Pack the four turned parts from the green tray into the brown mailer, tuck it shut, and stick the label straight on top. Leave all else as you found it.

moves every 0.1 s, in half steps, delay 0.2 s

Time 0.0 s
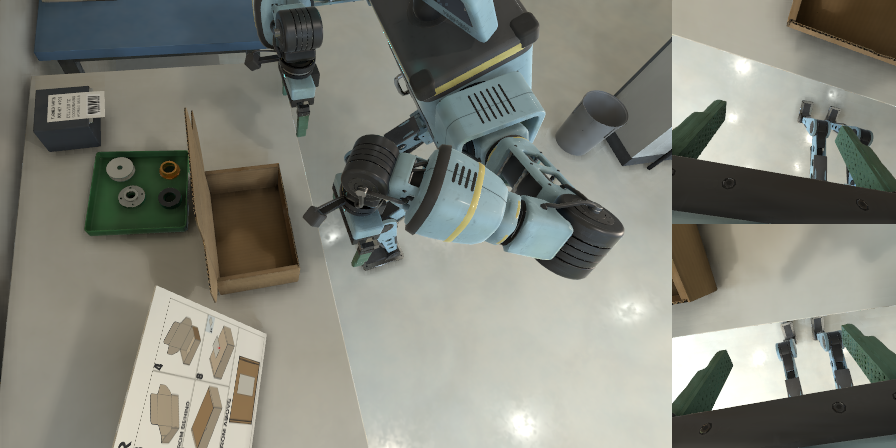C563 R498684407500600500471500596110e482660475 L527676330501600500470501596110e601625310

hold
R500496500 L500496500
R500484500e504494497 L500484500e503476506
R500468500e506478497 L500468500e506452510
R502456501499500502500e507460499 L502456501499500502500e507440513
R502448501e507452499 L502448501e507440513
R500448500e507452499 L500448500e505444512
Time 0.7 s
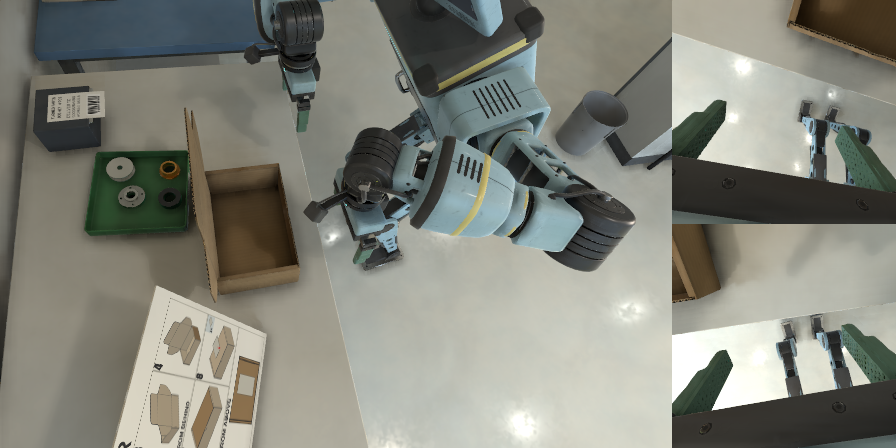C563 R498679407500600500471500596110e483658475 L527671330501600500470501596110e601620312

R500454500e507456499 L500454500e503448508
R500460500e509458500 L500458500e503448508
R500460500e509458500 L500458500499500502500e504448509
R500458500e509458500 L500460500e504450509
R500460500499500502500e509460500 L500460500e503450508
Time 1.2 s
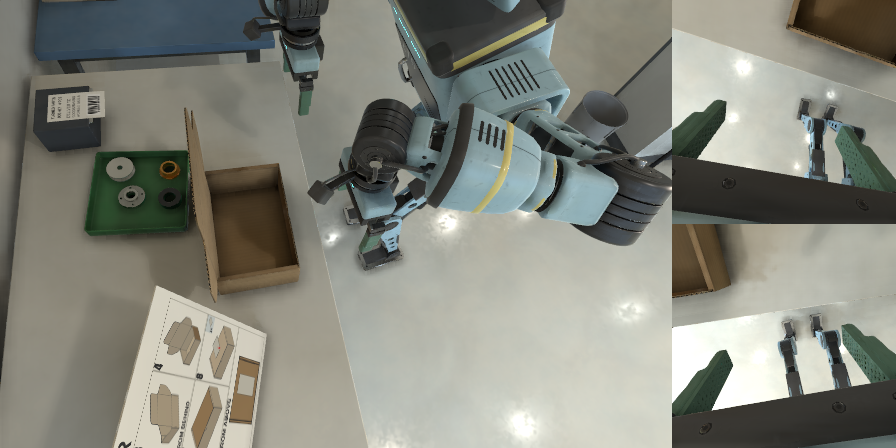C563 R498666407499600500471500596110e485645475 L527658330500600499470501595110e603605315

R500458500e511460501 L500458500e503448508
R500460500e512460502 L500460500e503448508
R500462500e512460502 L500462500e500446509
R500470500501500498500e514464503 L500468500e498446508
R500480500e517468507 L497480501501500498500e496450507
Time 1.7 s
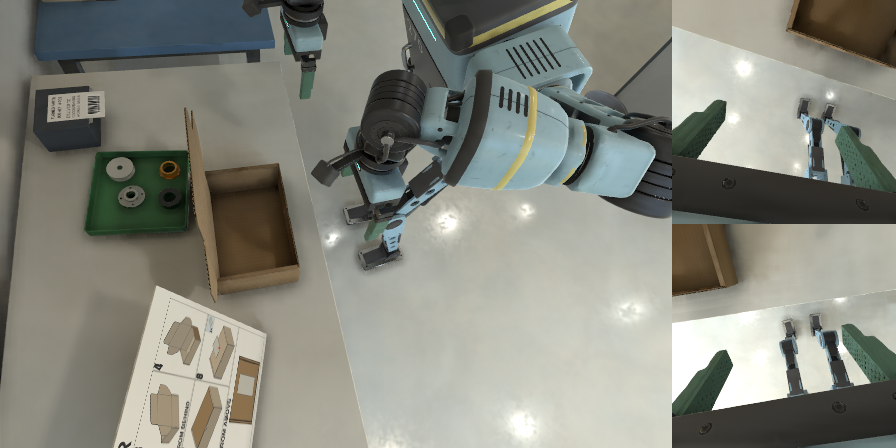C563 R499655407498600499471500596110e488634475 L527648330499600499470501595110e603591317

R498496499501500498500 L496496498e493470505
L498504499501500498500
hold
hold
R502496501
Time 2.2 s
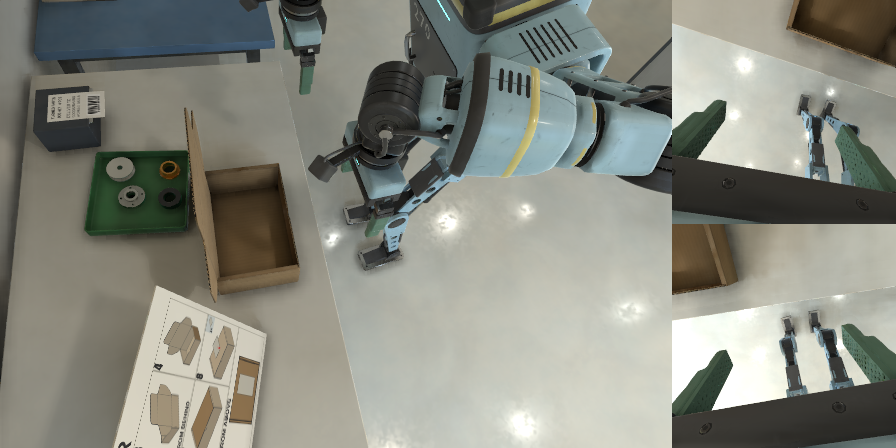C563 R498652407500600500471500596110e491629477 L527644330502600500470501595110e602581319

R500498500500500500500 L500498500
B501501504
B503503514
B505505527
B508507539
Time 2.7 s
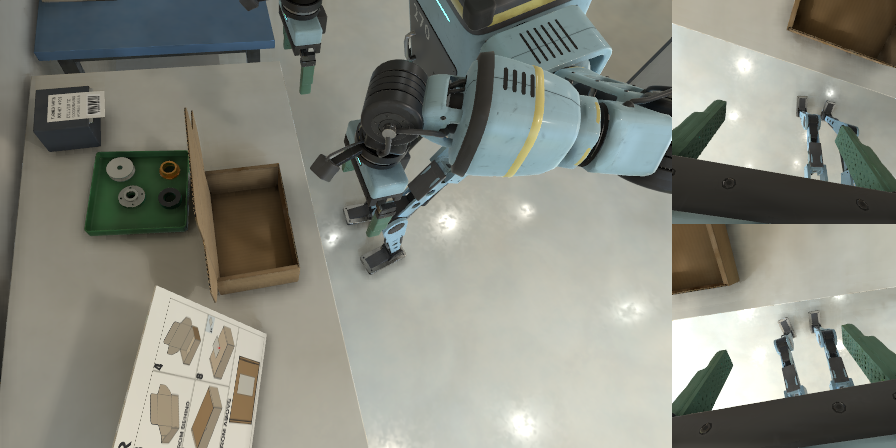C563 R498651406500600500470500595110e490628476 L528644329501600500469501595110e603581319

B510509550
B511511560
B513513567
B514514572
B514515575
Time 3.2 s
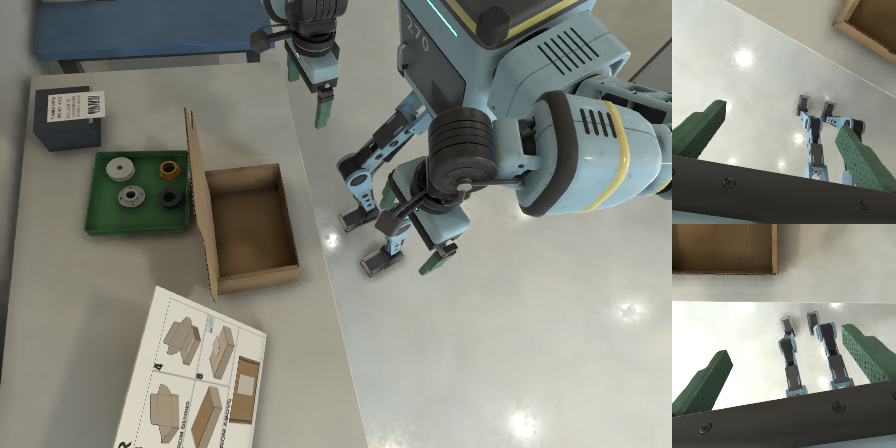C563 R504651386500600500456500590110e485628453 L545644315501600500455501589110e621581316

L500500500 B514515576
B514514575
B514513571
B512512565
B511511557
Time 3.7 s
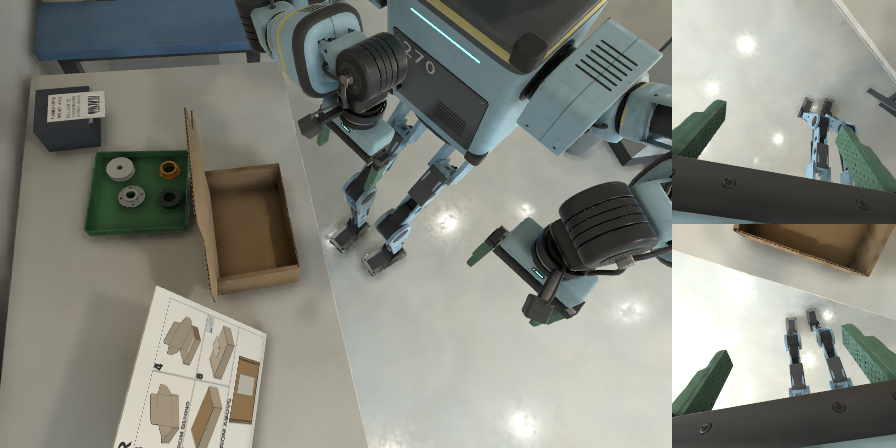C563 R524651349500600500430500572110e485628412 L585644294501600500430500571110e654581318

B509509548
B507507537
R499500502 B505505525
B503502512
R499500502
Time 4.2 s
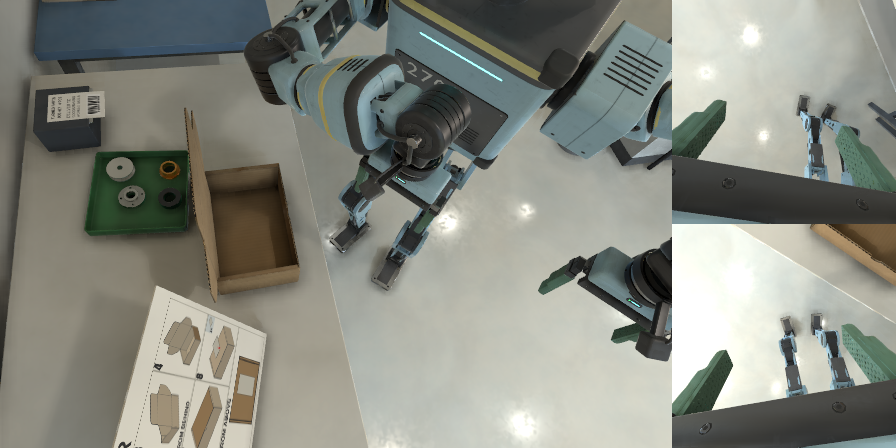C563 R541651331500600500418500558110e492628383 L611644288501600500418500557110e676581325

hold
hold
hold
hold
hold
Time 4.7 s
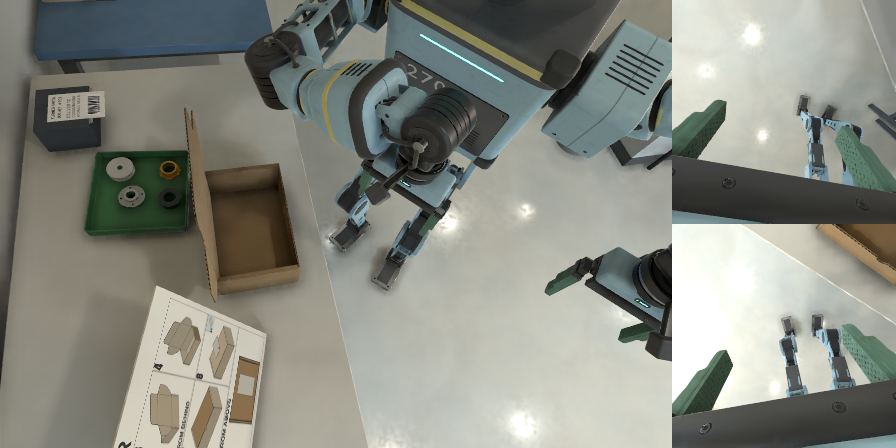C563 R542651330500600500418500557110e493628380 L612644288501600500417501556110e678581326

hold
R465510531497494501500e452490531
R433520562497490501491e407476564
R419522577498488499500e397466584
R419524577498488499500e406462593
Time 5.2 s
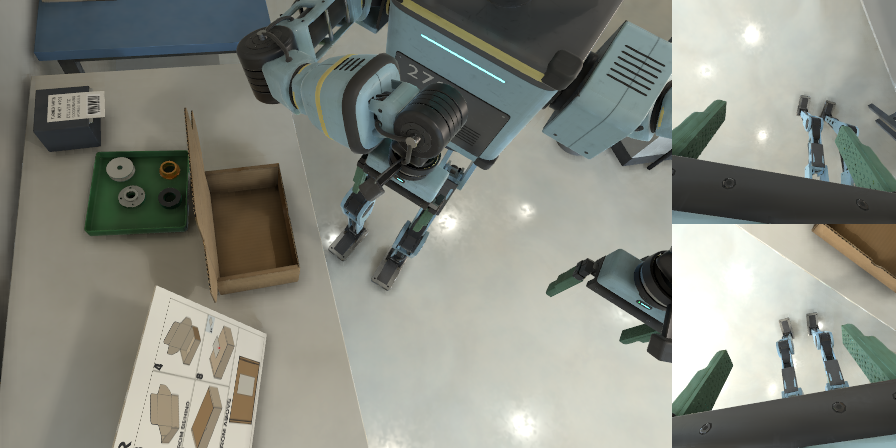C563 R537653334499600498416500554110e489628382 L613644288501600500417500556110e678581326

R421522573497488501500e415460600
R422522574498486499493e427484599
R421522576498486499500e436510600
R420524575499488502500e444520602
R421522573497488501500
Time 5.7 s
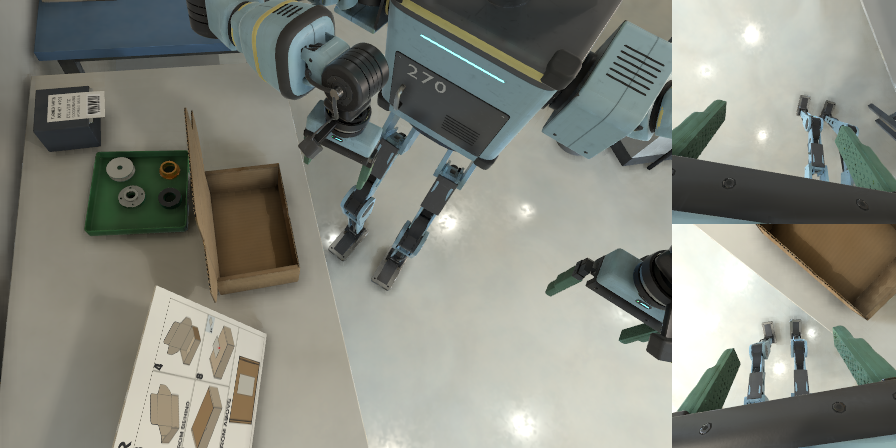C563 R516659354500600496410502544094e464620407 L612644288501600500417500556110e678581326

R422522574498488499494
R422524574499488502500
R422522574499488502500
R423522573497488501500
R423524573497488501494
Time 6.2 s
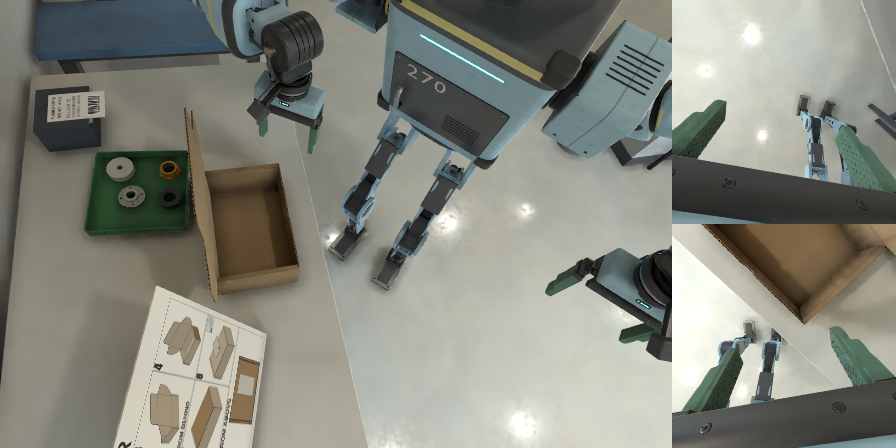C563 R494665375500600493406502533088e451626437 L612644288501600500417500556110e678581326

R422524574497488501500
R421522573497488501500
R421522572497488501500
R421522569497488501496
R415522563497486501500
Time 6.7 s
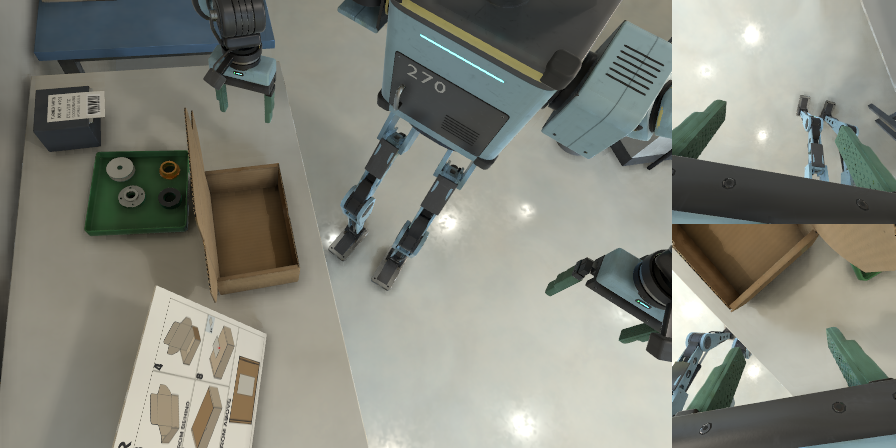C563 R472672394500599490402503522082e452629470 L612644288501600500417500556110e678581326

R407522553497484501496
R402522532496484503500
R398522509496484503496
R400518479496484503500
R405512452496484503494e474508443
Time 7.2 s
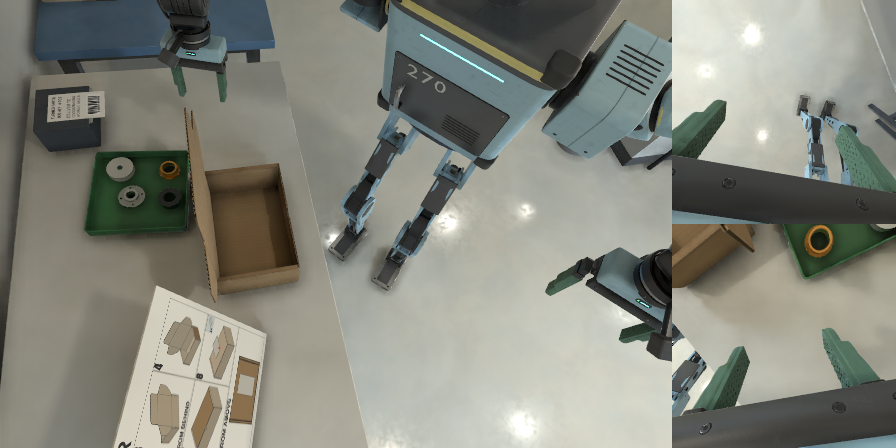C563 R450677407501599487400503509074e459628490 L612644288501600500417501556110e678581326

R412508431496486503500e469508422
R418506420496488503500
R424506417498488504500
R431504421497488505500
R459502449
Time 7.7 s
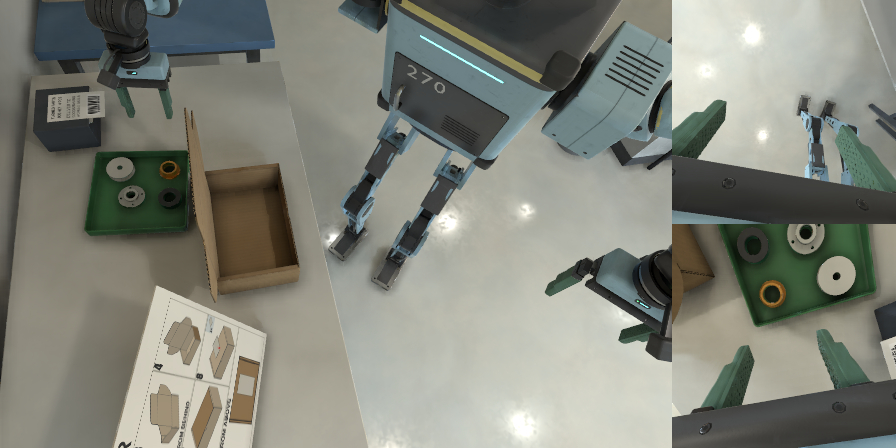C563 R423681393503599484400502494064e453631475 L612644288501600500417501556110e678581326

R485500481499498502500
hold
hold
R502500496
hold
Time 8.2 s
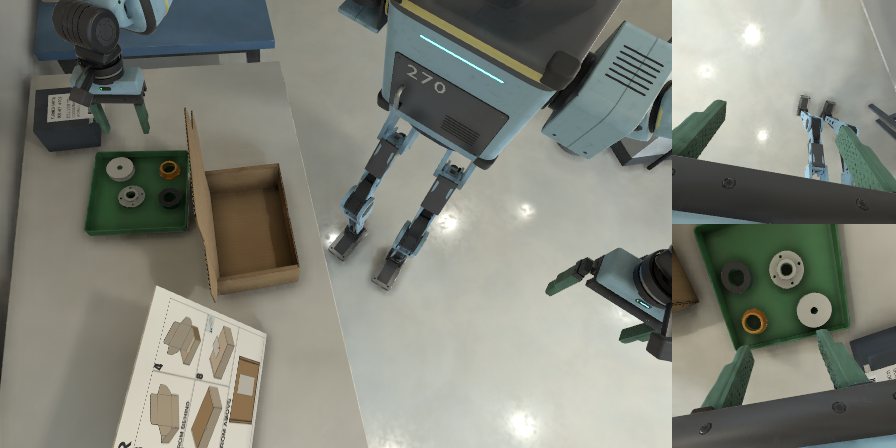C563 R415681384502599483401500490064e450632461 L612644288501600500417501556110e678581326

R502500496
hold
R501500498
hold
hold
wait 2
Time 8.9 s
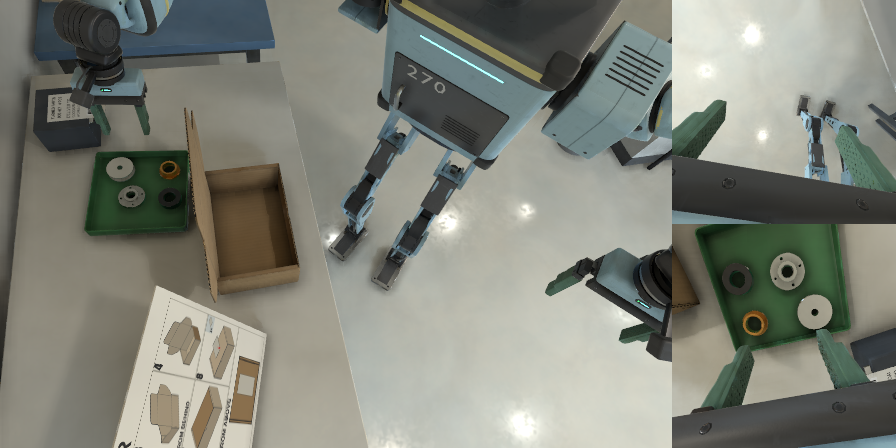C563 R416681384502599483401500490064e450632461 L612644288501600500417501556110e678581326

L500504500501500503500
L500508500502500505500
L503514499503498508500
L502520501503498511500e518514500
L502526501504498514500e521518502
L503530504505496516500e529528502
L503536504506496519500e533536502
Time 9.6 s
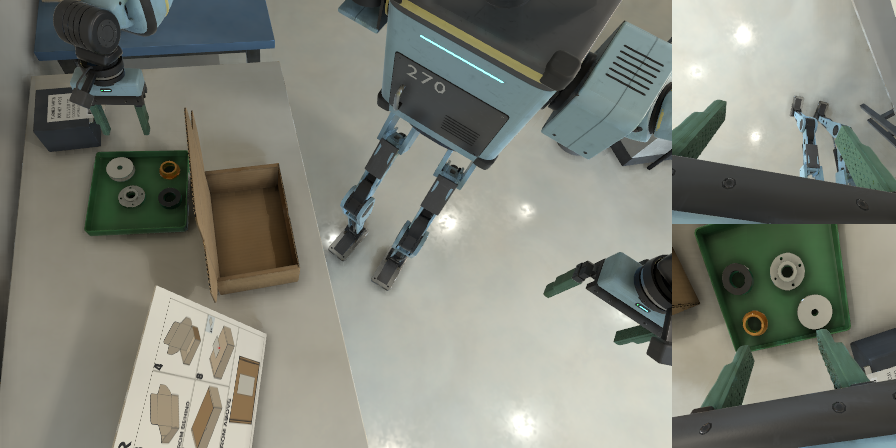C563 R416681384502599483401500490064e450632461 L612647288495600502417495556110e681584325

L501536503506496523500e537542503
L501540503508496524500e541552504
L501538503505496525500e542556506
L502536501504496527500e544558512
L504538497502498526500e542570511
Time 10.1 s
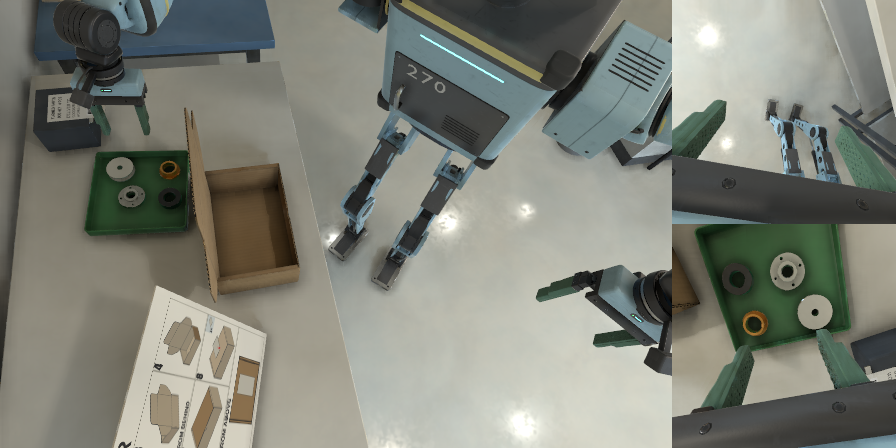C563 R416682384502599483401500490064e450632461 L613656289476597507418476552110e690595326

L503536495500498525500e539576512
L500532491500500522500e533576511
L496530491499504520500e520576504
L489532492497506519500e511578501
L480532494495508518500e503576495
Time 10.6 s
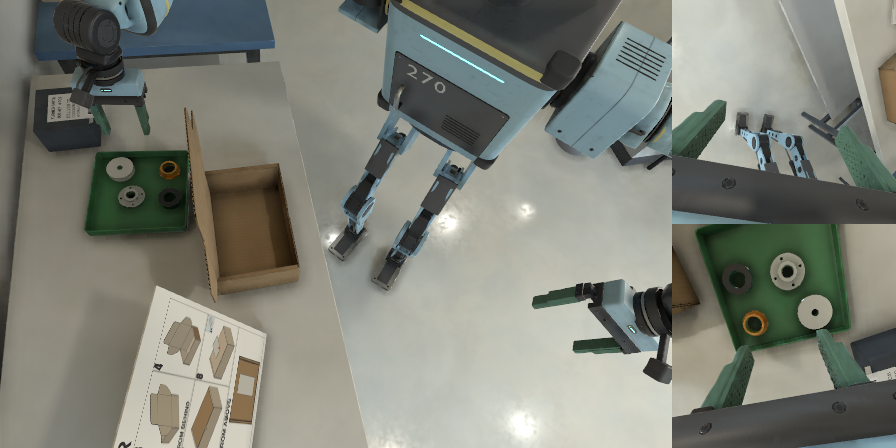C563 R416681384502599483401500490064e450632461 L613666288453588508426456550110e701613329

Re498498499 L471530496494512515500e493574492
L459530501494516515500e483574484
L442522503493520517500e470572475
L435522508493520514500e464566474
L425518513491522513500e453558469
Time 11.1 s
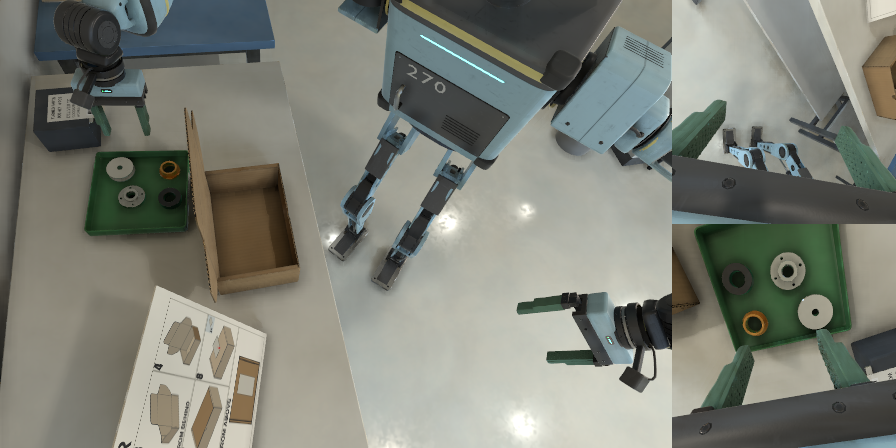C563 R416682384502599483401500490064e450632461 L606674287440580510439447559110e701634327

L416512517489526512500e445552467
L411506523487528511500e438544463
L406502527485530510500e434534463
L407498530484530509500e430526461
L408488533480530508500e427514462
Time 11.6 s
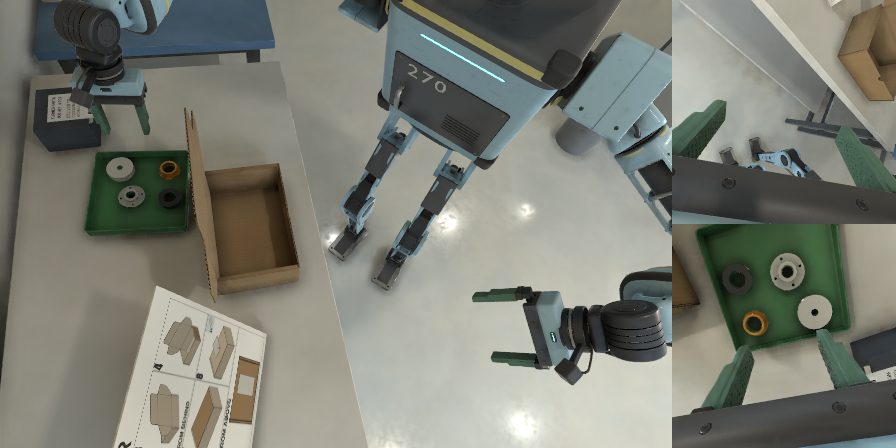C563 R416681384502599483400500490064e450631461 L584678291434573518462447576110e687650318

L410488538479532505500e425506463
L414482538479532505500e423496466
L420484539478530504500e426492470
L426484538478528504500e429484472
L432484539477528501500e432478475
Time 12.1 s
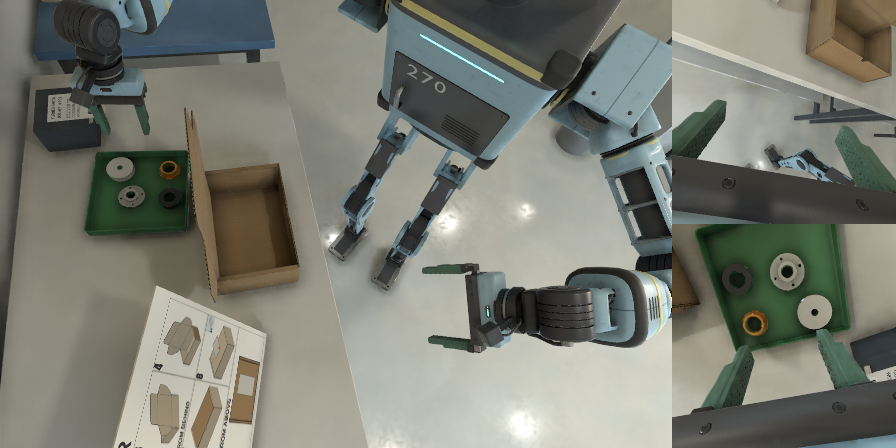C563 R416681384502599483400500490064e450631461 L559675300436573524490461592110e667653308

L440482536478526500500e436474480
L447482536478524500500e441472483
L456488531480520499500e448474486
L461488527480518499500e454474489
L467488523482516500500e461474493
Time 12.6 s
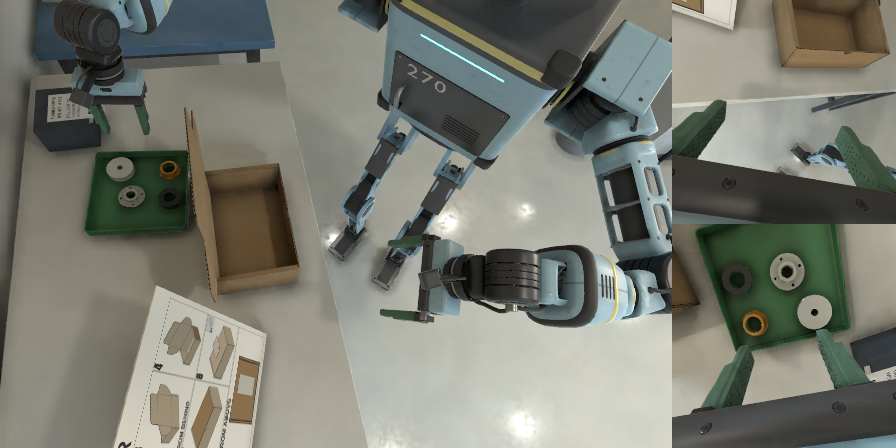C563 R416681384502599483401500490064e450631461 L542671310442578524515482597110e649647301

L474492520485514499500e466478496
L478492516487512500500e472480497
L485494512489510499500e479484498
L489496508494506499500e485488499
L494498503496502500500
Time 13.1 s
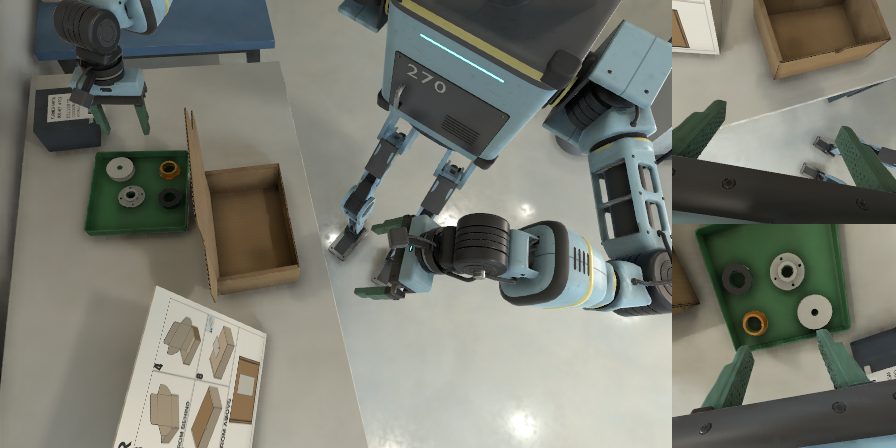C563 R416681384502599483401500490064e450631461 L533668316446582519529497596110e638641299

hold
hold
hold
R488518496493512501504
R480536491486524501500
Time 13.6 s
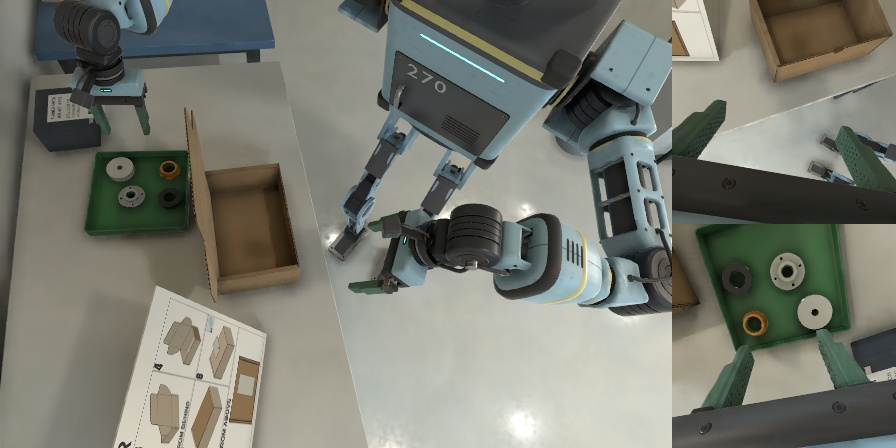C563 R416681384502599483401500490064e450631461 L532668317447583517532500595110e636639299

R475544491483530502500
R475542491482530504500
R475544491482528504500
R475544491483528502500
R475542491483530502500
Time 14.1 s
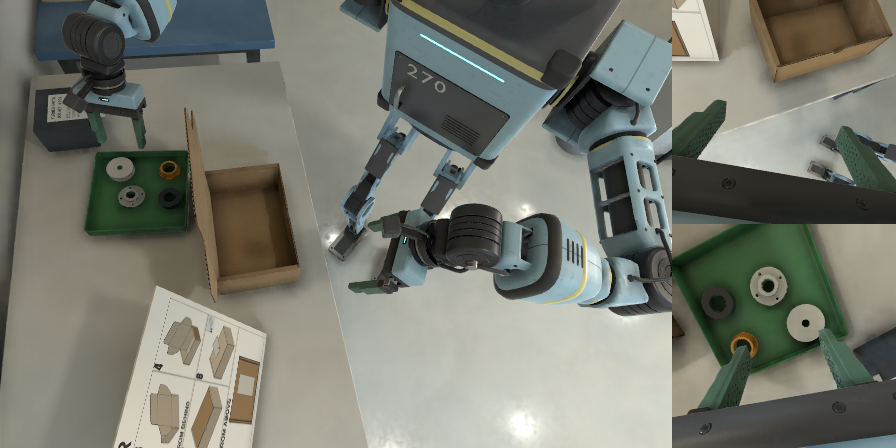C563 R411690382495596472401498510068e451635464 L532668317447583518532500595110e636639299

R474544493485528503500 L500500500
R479558493487524502500
R485570494490518502500
R493560496495510502500
R497538501
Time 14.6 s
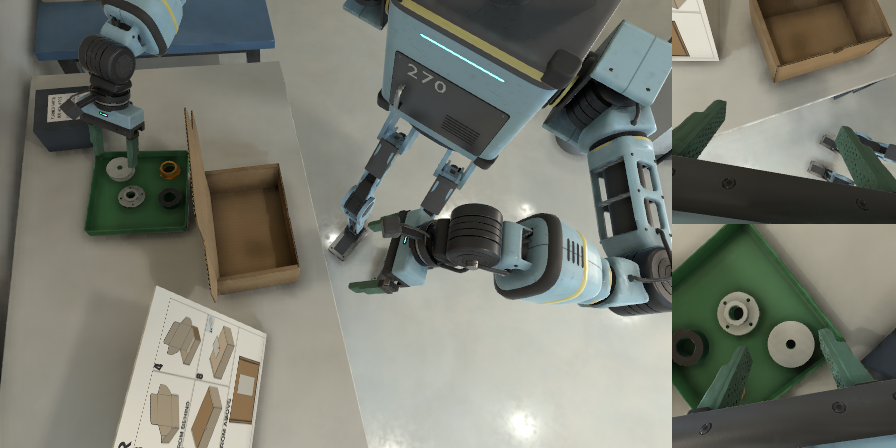C563 R404703379485591461407500535068e452640465 L532668317447583518532500595110e636639299

R499518502
hold
hold
R500500500500500500475
hold
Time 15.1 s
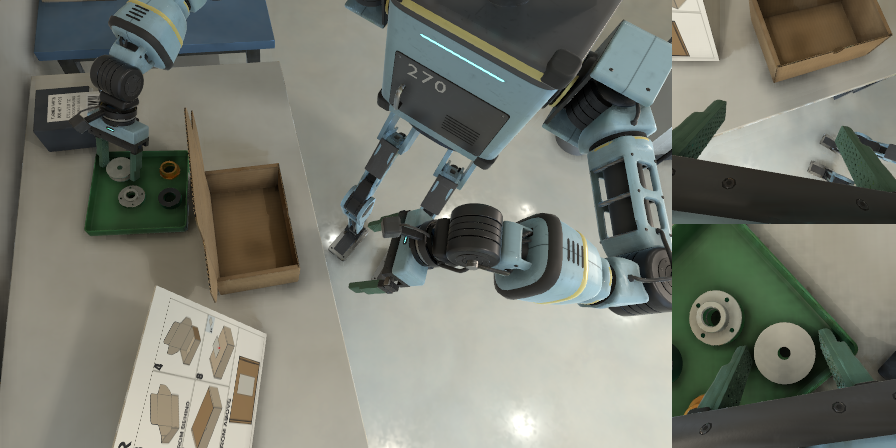C563 R403713379482590460408500540068e452643464 L532668317447583518532500595110e636639299

hold
hold
R500494500
R500466500
R500434500
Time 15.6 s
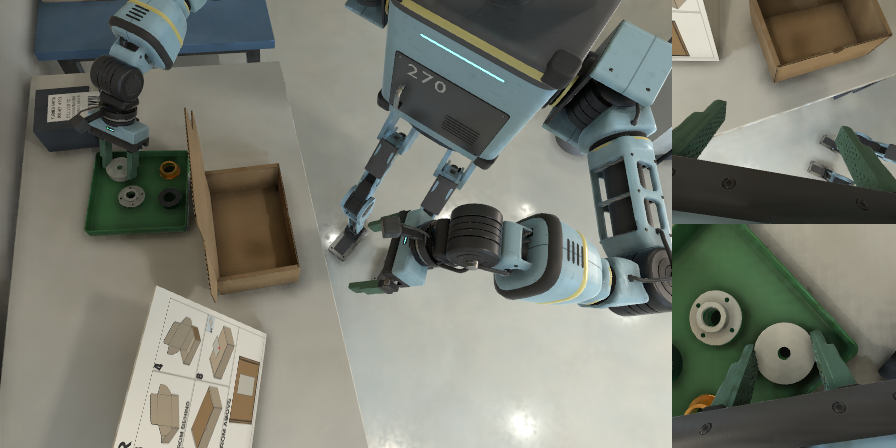C563 R403713379482590460408500540051e452643464 L532668317447583518532500595110e636639299

R500418500
R501422498
R500452500e496480503
hold
hold
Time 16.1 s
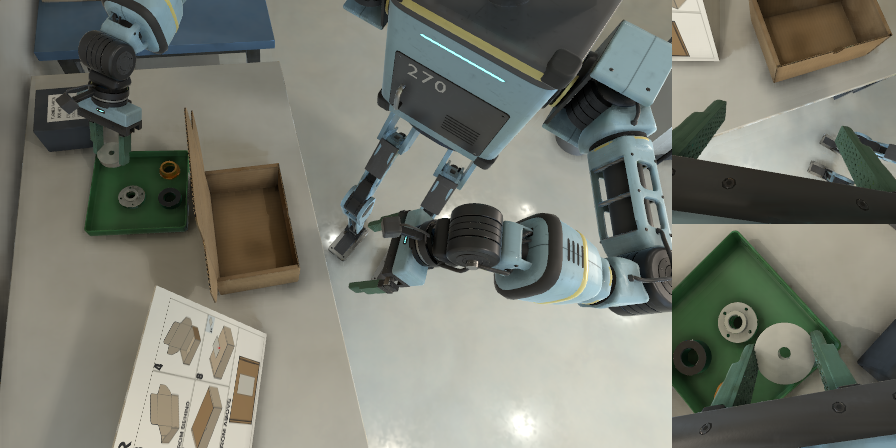C563 R403697379482590460408500540051e452638467 L532668317447583518532500595110e636639299

hold
hold
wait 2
R499500502
hold
hold
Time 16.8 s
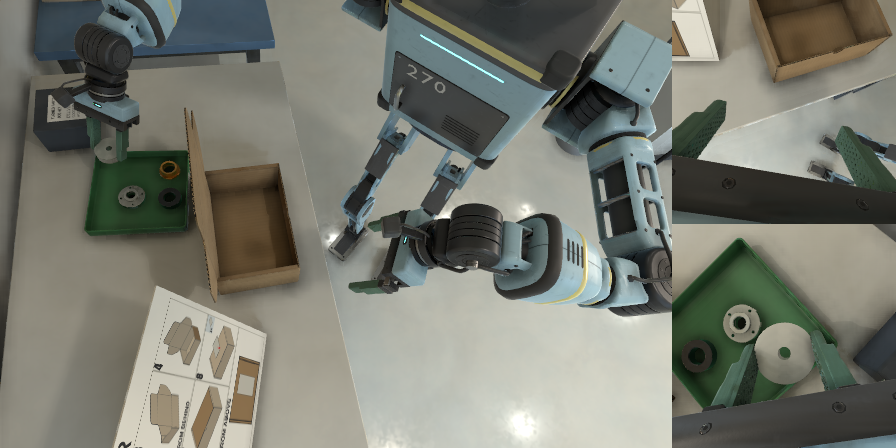C563 R403695379483590460408500540051e452637467 L532668317447583518532500595110e636639299

hold
R534484529500506500500
R569468557501512498500
R587464566501514498500
R593472556502514496500
